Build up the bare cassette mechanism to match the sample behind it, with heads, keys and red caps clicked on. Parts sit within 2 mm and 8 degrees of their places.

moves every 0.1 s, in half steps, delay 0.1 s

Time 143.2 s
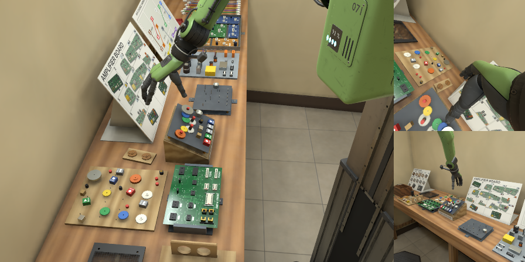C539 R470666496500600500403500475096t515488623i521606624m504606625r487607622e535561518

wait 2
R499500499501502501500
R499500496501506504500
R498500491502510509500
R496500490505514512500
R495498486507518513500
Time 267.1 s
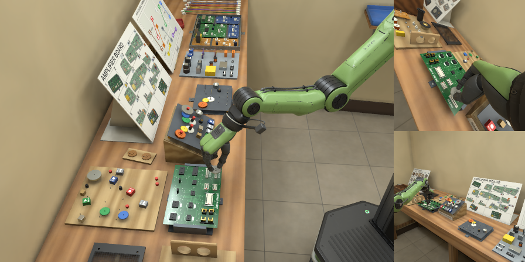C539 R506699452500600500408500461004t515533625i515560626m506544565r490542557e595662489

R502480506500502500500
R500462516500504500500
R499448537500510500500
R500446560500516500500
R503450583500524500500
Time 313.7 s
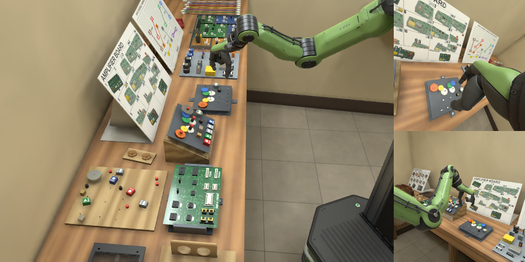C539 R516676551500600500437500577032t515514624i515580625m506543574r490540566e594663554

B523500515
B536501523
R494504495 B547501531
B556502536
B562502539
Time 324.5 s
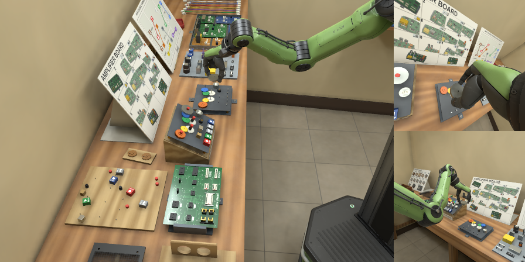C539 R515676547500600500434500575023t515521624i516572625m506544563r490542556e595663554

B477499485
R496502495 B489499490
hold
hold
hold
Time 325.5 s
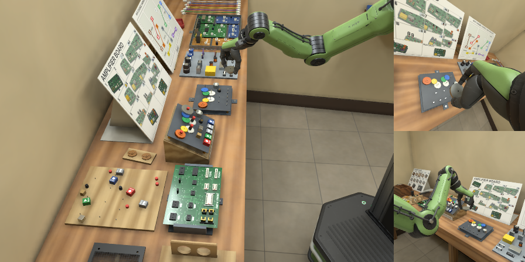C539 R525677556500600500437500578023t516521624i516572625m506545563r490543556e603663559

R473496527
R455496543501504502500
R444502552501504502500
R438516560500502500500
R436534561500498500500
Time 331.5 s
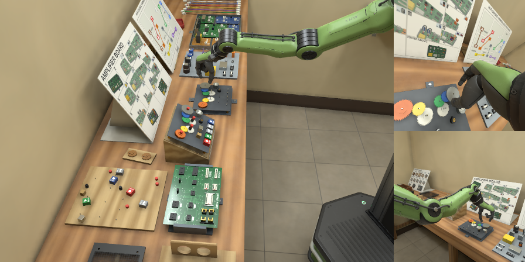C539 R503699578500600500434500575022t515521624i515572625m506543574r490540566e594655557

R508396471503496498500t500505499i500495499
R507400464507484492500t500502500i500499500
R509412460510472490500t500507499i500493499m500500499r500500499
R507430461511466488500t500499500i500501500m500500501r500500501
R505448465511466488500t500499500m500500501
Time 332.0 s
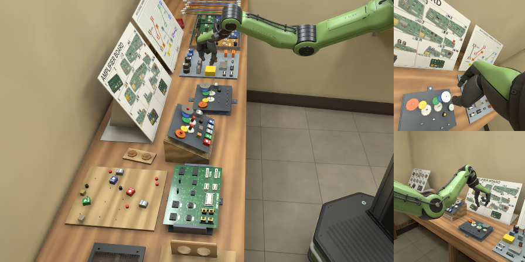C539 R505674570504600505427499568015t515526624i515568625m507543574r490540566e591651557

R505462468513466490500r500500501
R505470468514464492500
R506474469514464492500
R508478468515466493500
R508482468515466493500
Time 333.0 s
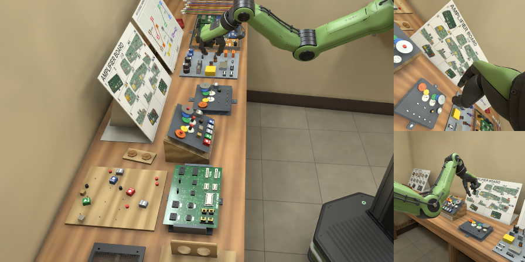C539 R509660554504593537400500510016t515525624i515569625m507543575r490540566e591655550

R511498463518466501500
R513502462517466502500
R513504459517468502500
R515506458514470502500
R517506454508476501500
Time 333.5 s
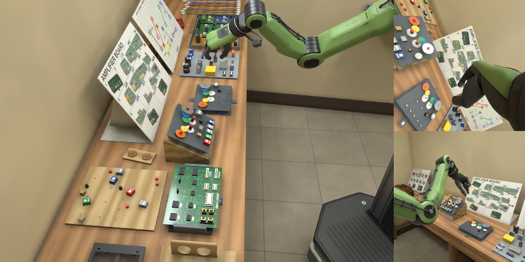C539 R512659545489586550402500480016t515525624i515569625m507543575r490540566e595661547

R517506454504480502500
R511504468503488500500
hold
hold
hold
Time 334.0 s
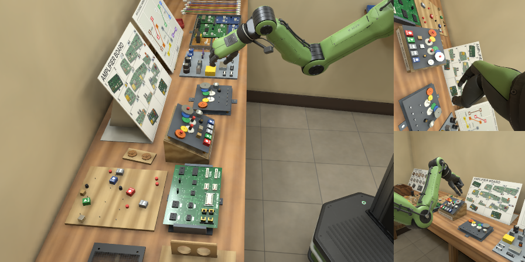C539 R514660538483584551405500468016t515525624i515569625m507543575r490540566e597664544

B503500501
B512500505
B525500511
B539501517
B551501522
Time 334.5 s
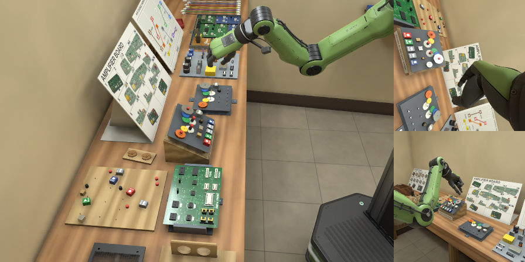C539 R508660533482584551406500467016t515525624i515569625m507543575r490540566e587664539

B560501525
B564502526
R499500498500500500500 B566502529
B566502527
B562501524
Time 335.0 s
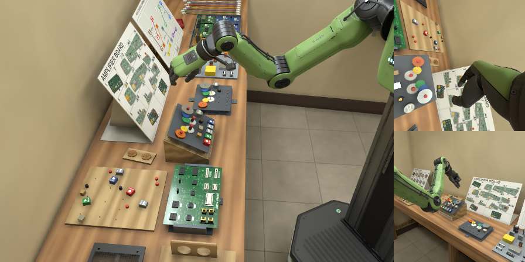C539 R478661507478584549409500459016t515525624i515569625m507543575r490540566e559664522

B555501522
R504498502 B545501519
B534501515
B520500508
hold
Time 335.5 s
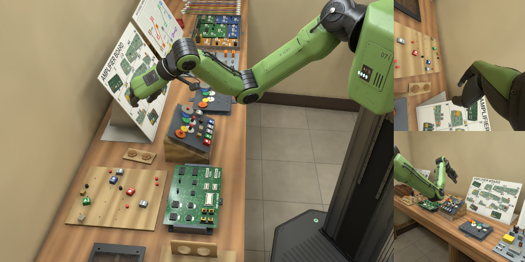C539 R452661482474584547412500452016t515525624i515569625m507543575r490540566e533664503

hold
hold
hold
hold
hold
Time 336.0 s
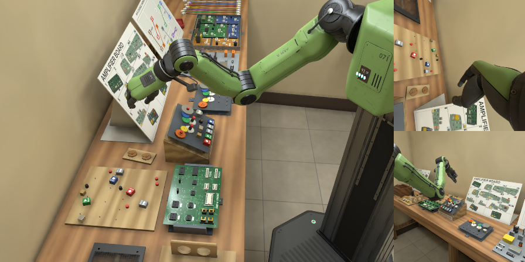C539 R452660481474584547412500452016t515525624i515569625m507543575r490540566e531664502

hold
hold
hold
hold
R495498482500494500500
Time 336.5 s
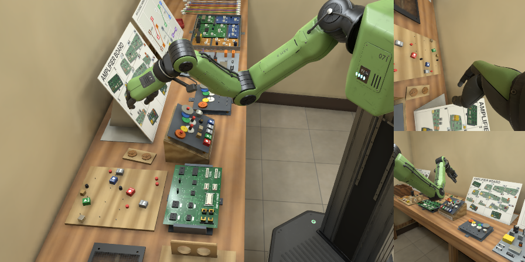C539 R451661481474584547412500452016t515525624i515569625m507543575r490540566e531664502

R492496464500488500500
R489494440500480500500
R485496424500476500500
R481510413500472500500
R480526411500472500500
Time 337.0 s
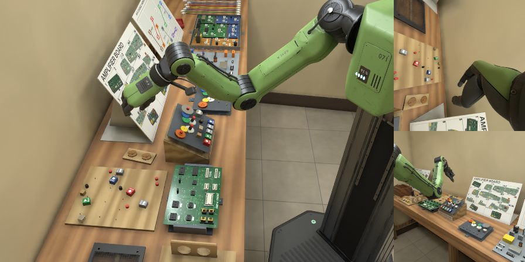C539 R448660468467584543420500439016t515525624i515569625m507543575r490540566e530663491

R483548416500474500500
R485566426498478501500
R489584440498482501500
R490590451498486501500
R493592461500488500500
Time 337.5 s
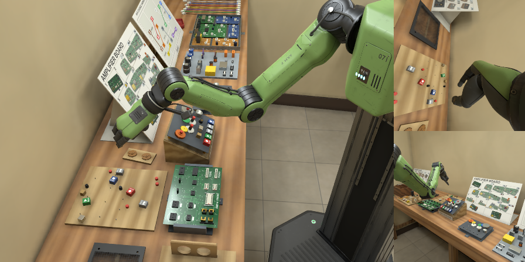C539 R444673450460584536433500426016t515525624i515569625m507543575r490540566e533666482

R495590469500490500500
R497582477
R499566485498496501500
R499548489498496501500
R501534493
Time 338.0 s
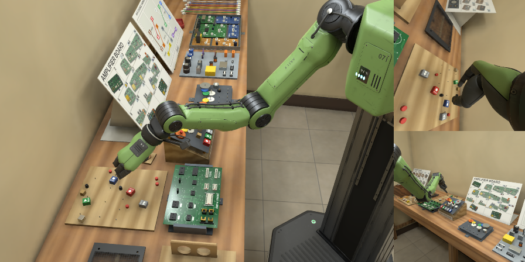C539 R442694443458584533439500421016t515525624i515569625m507543575r490540566e538670480

R500516496500498500500
hold
hold
R500500500
hold
R503500501502496504500
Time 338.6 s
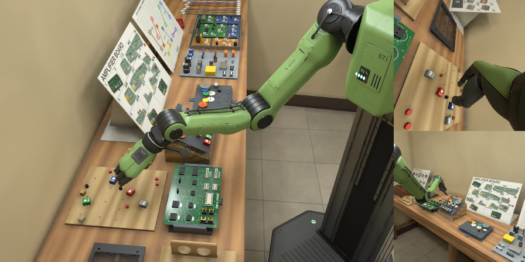C539 R442699442457584533440500420016t515525624i515569625m507543575r490540566e539670479

R503500501504494507500
R504512503507490510500
R504526503508488511500
R505542502507490510500
R504548503503494505500
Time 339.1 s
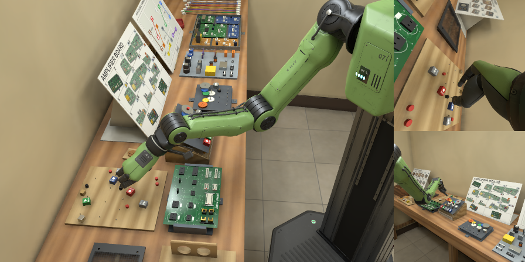C539 R442702443449579533446500416016t515525624i515569625m507543575r490540566e542673481

R501540502
R500528500
R502514499500498500500
R502506499
hold
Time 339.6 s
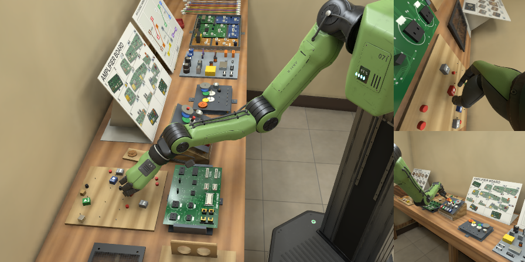C539 R443710443447578533448500415016t515525624i515569625m507543575r490540566e544674481

R500498500500500500500
R500500500
R499510498501498502500
R501520497502496504500
R501520497502496504500
R502514499t500504500i500498500
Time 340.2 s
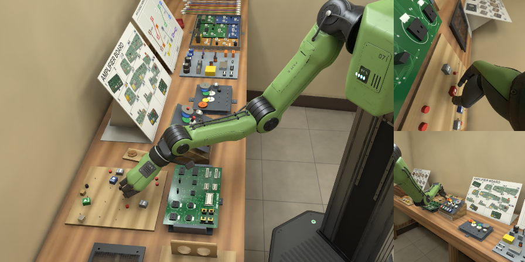C539 R442712443445577532449500414016t515525624i515569625m507543575r490540566e545675481

Rt500505500i500497500
R500502500
Rt500503500i500497500
Ri500497500
hold
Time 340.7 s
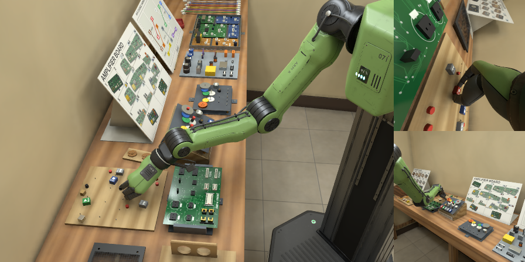C539 R442714443445577532450500414010t515530624i516566625m507543575r490540566e545675481

Rt500502500i500499500m500500499r500500499
Rm500500497r500500498
R500500500499502498500t500503499r500500497
R497498499491514487500i500498499m500500497
R494496501481528474500r500500498
R491496500472544465500t500502500
R491496500466554462500i500498500
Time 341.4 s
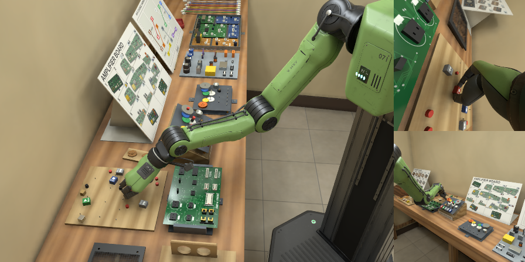C539 R442714443459585531439499421009t515531624i515565625m507543571r490540563e540671479

R492496502463560465500
R494498506462564471500
R495500507458566477500
R495500507459564483500
R497500506462558489500
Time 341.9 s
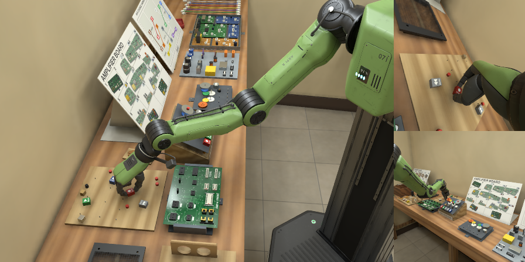C539 R442714443494599513409500459008t515531624i515565625m507543571r490540563e533664478

R498500505468548492500
R500500504480528497500t500501500i500499500
R501500502493510499500t500499500i500501500
R500500500t500498500i500502500
R500500500500500500500t500496500i500504500
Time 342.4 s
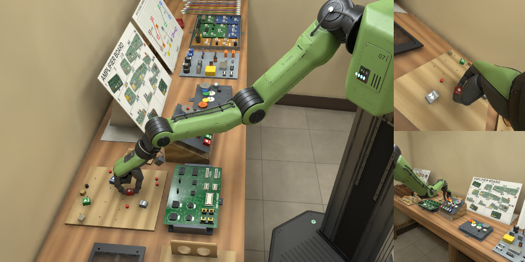C539 R442714443501600492400500492010t515530624i515566625m507543571r490540563e533665479

hold
Rt500496500i500501500m500500502r500500501
Rt500497500r500500502
Rm500500502r500500503
Rm500500502
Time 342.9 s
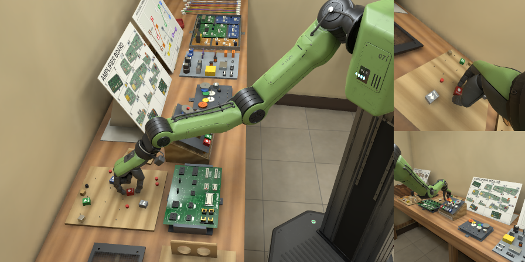C539 R442714443501600492400500492016t515525624i515569625m507543572r490540564e533665480

R500498500i499500500
R500490500504494500500
R500480500507490501500t500501500
R501478506505494502500i500499500
R502484512503502501500
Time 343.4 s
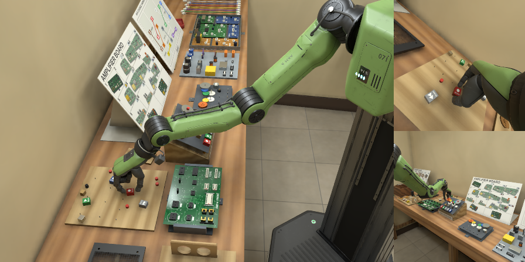C539 R442711443501600495401500488016t515525624i515569625m507543574r490540566e533665480

R504492512
hold
R500500500
hold
R499500498500500500500
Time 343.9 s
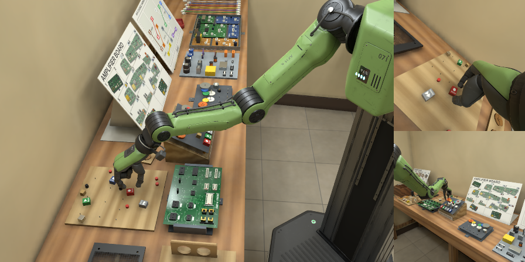C539 R442710445500600495401500490015t515526624i515568625m507543574r490540566e533665481

R497508495500498500500
R496514488
R496516488500498500500
R497514495500498500500
R499510498
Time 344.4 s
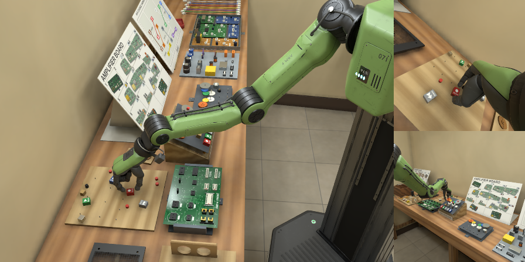C539 R441712443501600495401500488015t515526624i515568625m507543574r490540566e533664479

R500506500
hold
hold
Rt500504500i500496500
Rt500505500i500495500
Rt500505500i500495500
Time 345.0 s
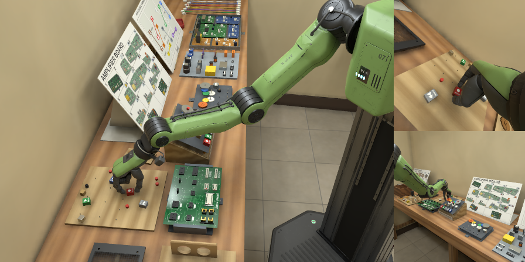C539 R441713443501600495401500488013t515527624i515567625m507543574r490540566e533664479

Rt500505500i501495500
Rt500501499i500498499
Rt501505498i501494498m499500499r500500499
Rt501510497i501490497m500500497r500500497
hold
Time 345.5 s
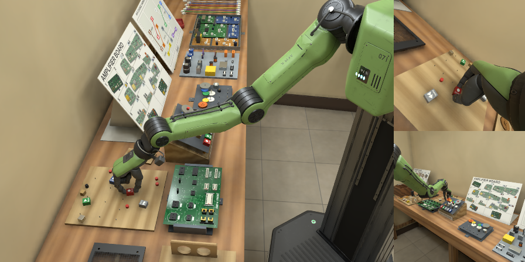C539 R441713444501600495401500488008t515530624i515563625m506543573r490540565e533664479

Rm500500497r500500497
Rm500500497r500500497
Rm500500497
Rm500500497r500500497
hold
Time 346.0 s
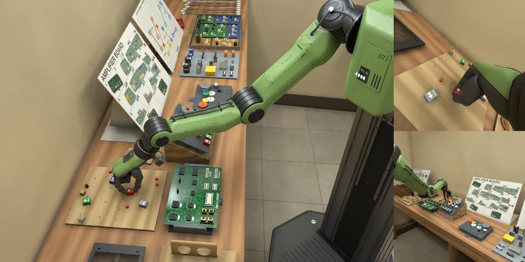C539 R441713444501600495401500488008t515531624i515563625m507543568r490541560e533664479

Rm500500497r500501497
R500498500
R500494500
R500486500m500501497r500501498
R502480499
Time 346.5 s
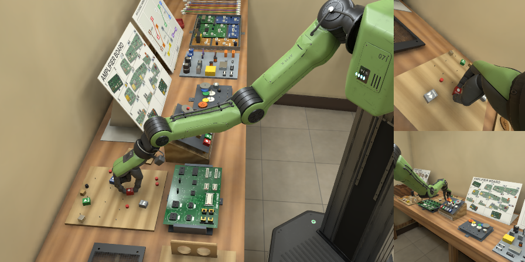C539 R441712444501600495401500488008t515531624i515563625m507544565r490542557e532664479

R507474496
R514468492
R526460486500496500500
R541456478500492500500
R556460470500488500500
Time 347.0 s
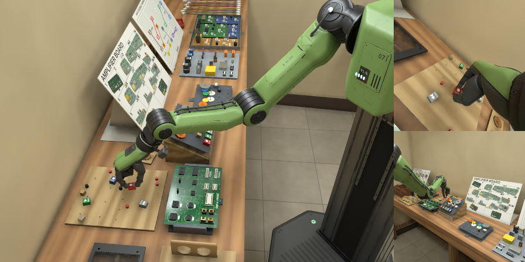C539 R446703441500600495401500485008t515531624i515563625m507545563r490542556e535667479

R567468464500486500500
R571482462499482498500
R568492461501482497500
R557500467501484497500
R545502474500486500500
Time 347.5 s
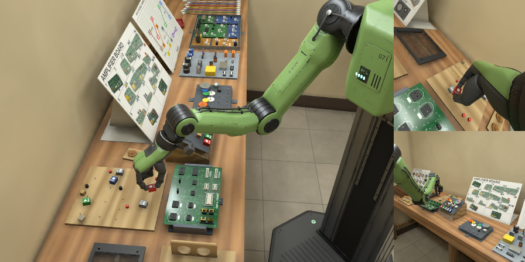C539 R461699433501600495404500473008t515531624i515563625m507545563r490542556e543673478

R526502484
hold
hold
hold
B497500500
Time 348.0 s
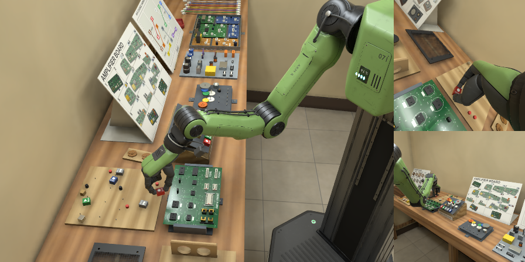C539 R466699430501600495405500468008t515531624i515563625m507545563r490542556e548676476

B490500500
B478500500
B466500499
B454500497
B446500497
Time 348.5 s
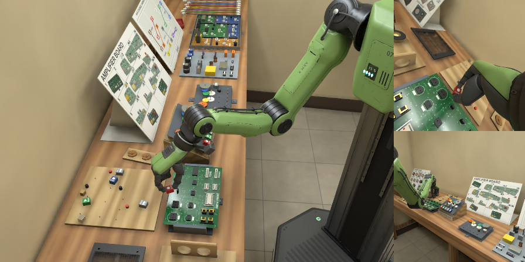C539 R477699436502600496405500468008t515531624i515563625m507545563r490542556e559676482

B439500498
B434501498
B430501499
R503498501 B430500500
B431500502
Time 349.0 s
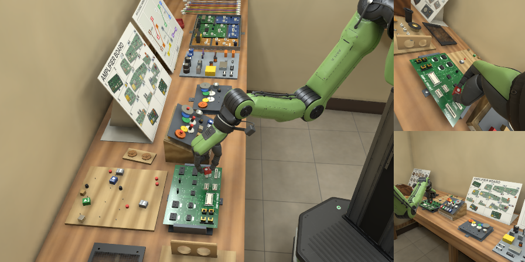C539 R503699452501600495405500468008t515531624i515563625m507545563r490542556e582676496

B435500501
B441500500
B449500501
B458500500
B469500500
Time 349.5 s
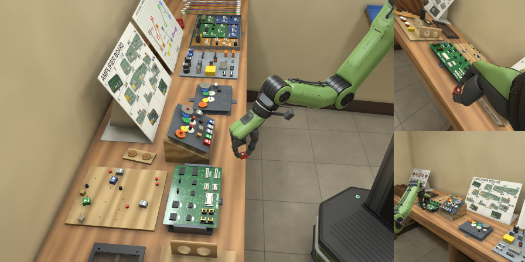C539 R532699467501600495405500468008t515531624i515563625m507545563r490542556e614676513

B480500500
B492500499
B499500492
B501500478
B500500462
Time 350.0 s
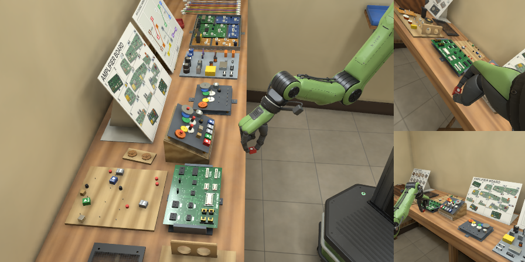C539 R535699473501600495404500471008t515531624i515563625m507545563r490542556e618676517

R502498503 B500500447
B500500436
R499500503 B500500428
B500500424
B500500424
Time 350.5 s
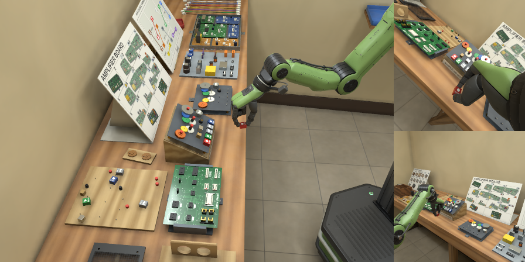C539 R532699512500600495400500493008t515531624i515563625m507545563r490542556e623676536

B500500428
B500500434
B500500444
B499500457
R501500498 B499500473
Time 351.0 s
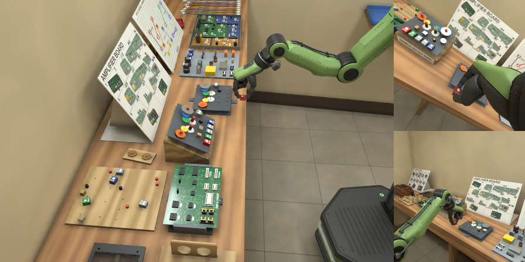C539 R538699548499600495401500515008t515531624i515563625m507545563r490542556e632676551

R499500497 B500500488
hold
R497500498
hold
hold
